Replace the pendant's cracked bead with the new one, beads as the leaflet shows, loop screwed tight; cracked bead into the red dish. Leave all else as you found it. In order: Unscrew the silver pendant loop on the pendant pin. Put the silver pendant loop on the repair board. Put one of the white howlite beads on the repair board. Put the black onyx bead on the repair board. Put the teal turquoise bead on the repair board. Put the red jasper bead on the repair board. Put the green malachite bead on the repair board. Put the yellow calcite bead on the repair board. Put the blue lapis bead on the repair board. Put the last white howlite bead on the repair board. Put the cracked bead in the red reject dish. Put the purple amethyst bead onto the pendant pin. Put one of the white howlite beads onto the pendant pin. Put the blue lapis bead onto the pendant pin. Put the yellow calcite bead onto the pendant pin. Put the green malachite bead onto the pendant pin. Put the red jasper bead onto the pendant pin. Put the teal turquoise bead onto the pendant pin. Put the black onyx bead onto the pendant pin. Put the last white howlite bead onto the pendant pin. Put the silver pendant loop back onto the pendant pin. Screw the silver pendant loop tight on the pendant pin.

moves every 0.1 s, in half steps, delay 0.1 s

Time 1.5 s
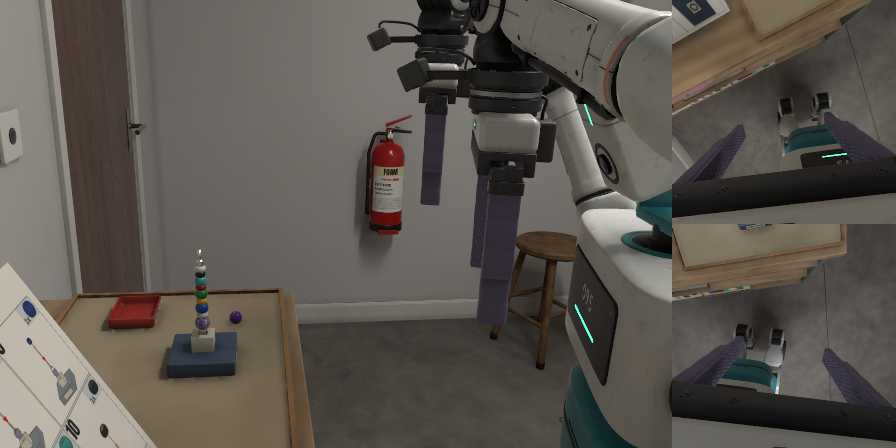C517 R536554461500600500517500599128e589513507 L538562390500600500517500598128e554516319

hold
R500496500 L500496500
R500486500e500486500 L500486500e500486500
R500474500e500472500 L500474500e500472500
R500462500e500462500 L500462500e500462500
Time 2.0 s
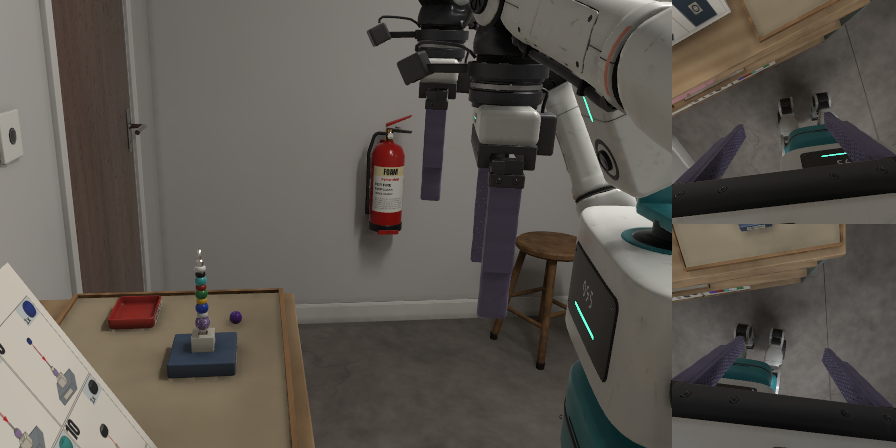C517 R536551461500600500517500599128e589510507 L538558390500600500517500598128e554513319

R500452500e498458498 L500452500e500458502
R500450500e498458498 L500450500e500456502
R500458500e500458500 L500456500e500458500
R500458500e500458500 L500458500e500458500
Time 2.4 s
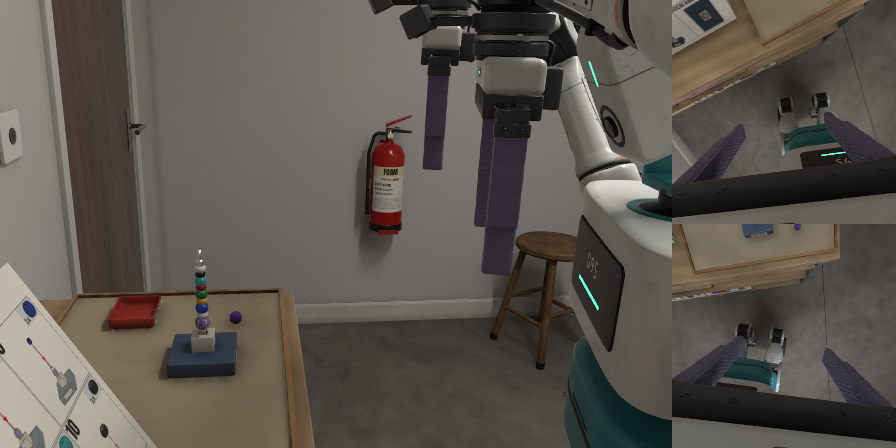C517 R536540461500600500517500599128e589500506 L538548389500600500517500598128e554504320

R500458500e500458500 L500460500e500458500
R500460500e500458500 L500460500e500460500
R500460500e500460500 L500458500e500460500
R500460500e500460500 L500460500e500460500
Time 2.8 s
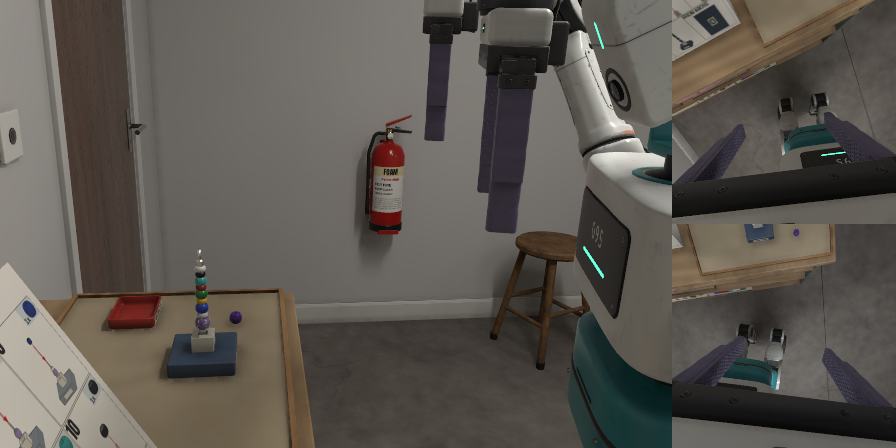C517 R536531461500600500517500599128e589491506 L538538389500600500517500598128e554494320

R500460500e500460500 L500462500e500460500
R500460500e500460500 L500460500e500460500
R500462500e500460500 L500460500e500460500
R500464500e500460502 L500464500e500460498
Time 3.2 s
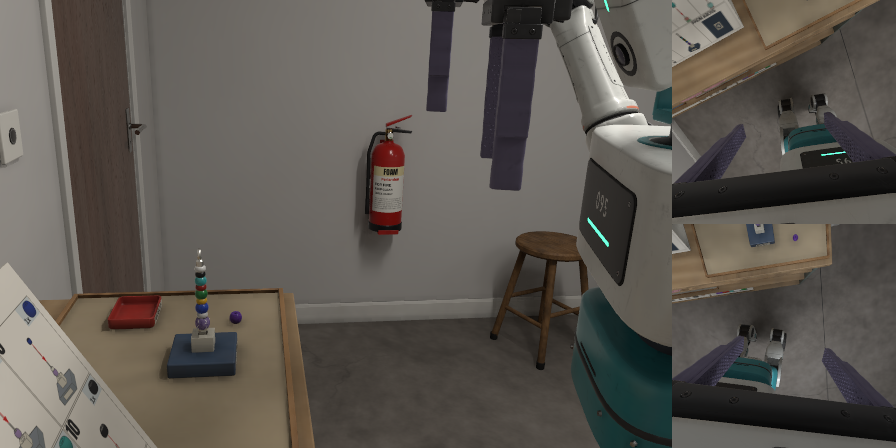C517 R536522461500600500517500599128e589482506 L538529389500600500517500598128e554485320

R500474500e502462506 L500474500e498462496
R500486500e502478504 L500486500e498478498
hold
hold
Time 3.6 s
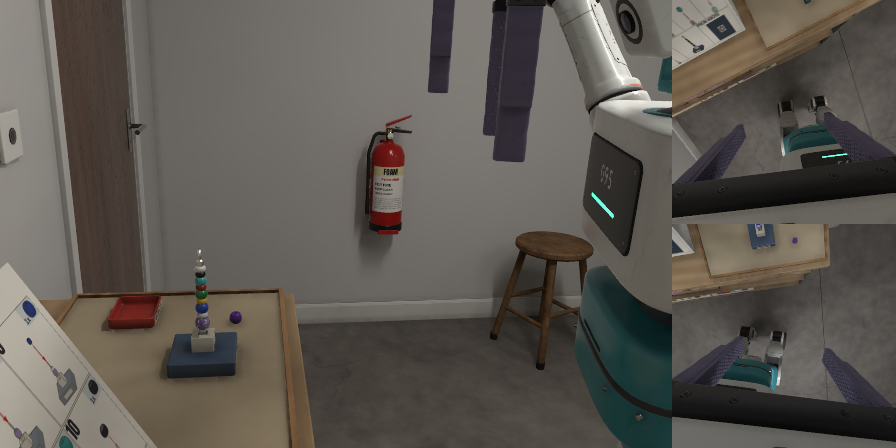C517 R536518461500600500517500599128e589477507 L538526389500600500517500598128e554480319

hold
hold
R500500500 L500500500 B502500502
B511500511
B525501527
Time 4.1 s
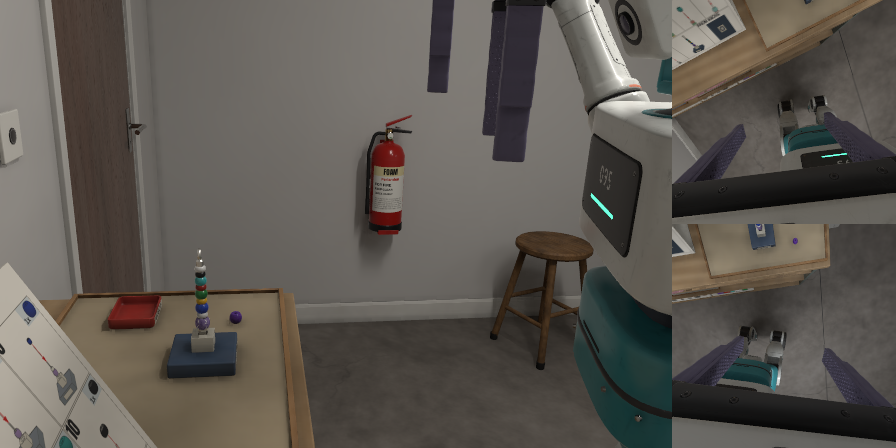C517 R534518461500600500516500599128e586477507 L538525389500600500516500599128e553480319

B540502542
L492502498 B549502551
R494502498 B550502551
B543502545
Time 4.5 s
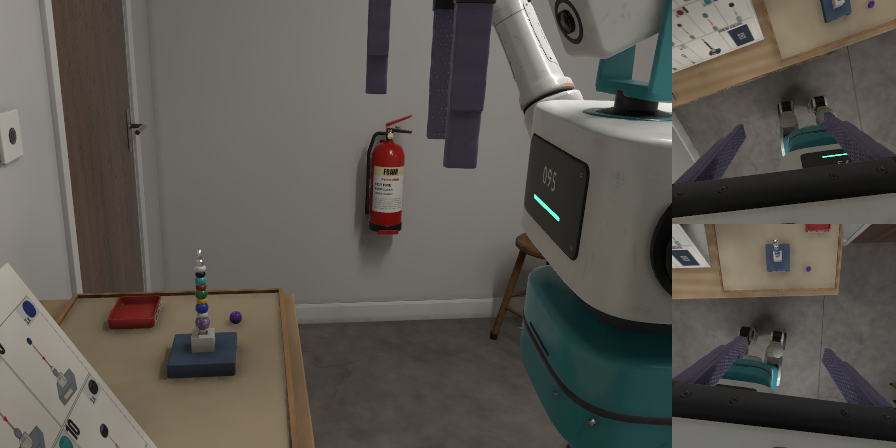C517 R506519451500600500501500600128e552477504 L520526380500600500502500600128e547481313

B530501532
B514500515
R507496504
hold
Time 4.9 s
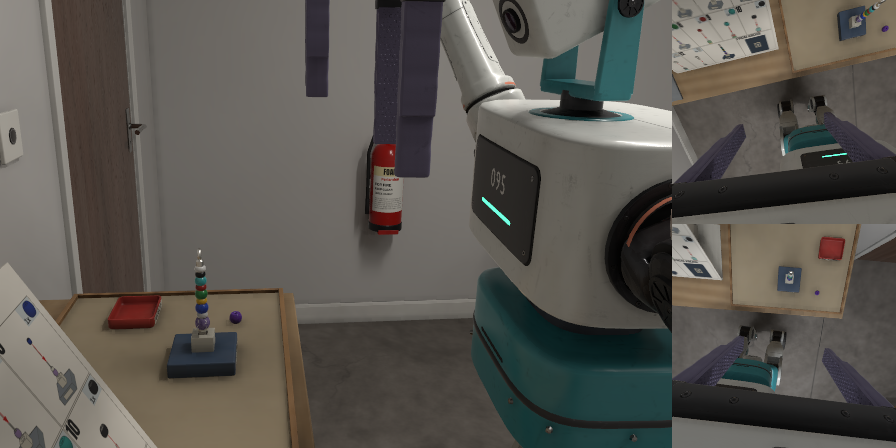C517 R496519445501600500495500600128e538477501 L514526376500600500495500600128e545481311

hold
hold
hold
hold
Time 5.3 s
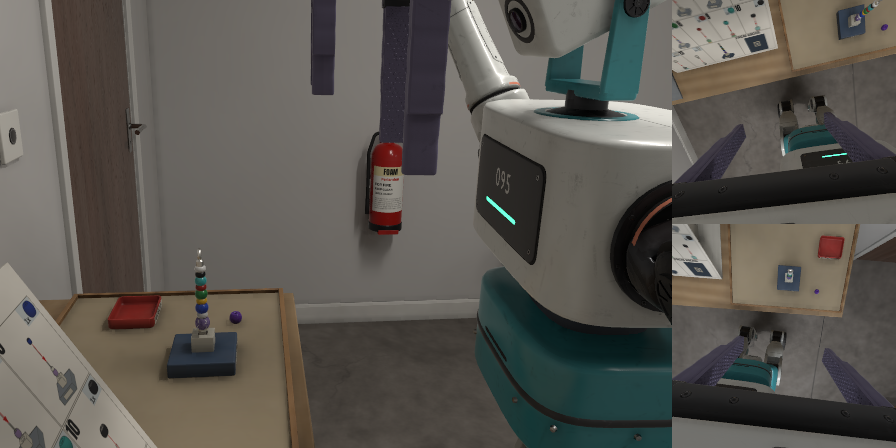C517 R496518446500600500495500600128e539477502 L514526376500600500496500600128e545480311

hold
hold
R484504498500498500460
R466512498500498500460
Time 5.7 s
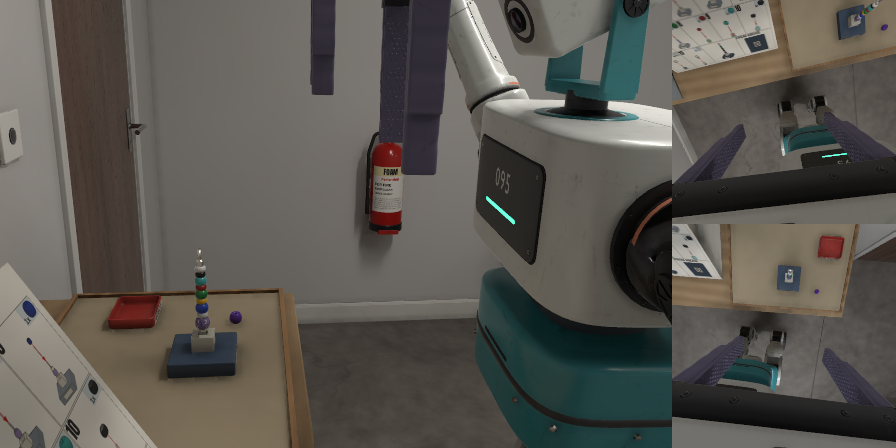C517 R495519445500600500495500600128e538477501 L515526376500600500496500600128e545480311

R445528498500498500460
R431546498e462514487
R427560498500498500460e460518487
R429568496500498502460e457522490
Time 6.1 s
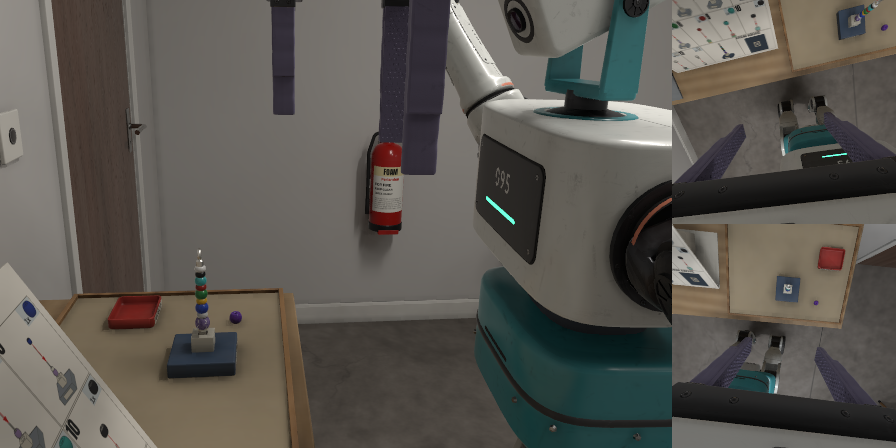C517 R481528445501600500493500600084e529481498 L514526376500600500496500600128e545481311

R433572497500498502460e459524493
R437574498500496502460e461526493
R439576498e461528491
R441578497500498502500
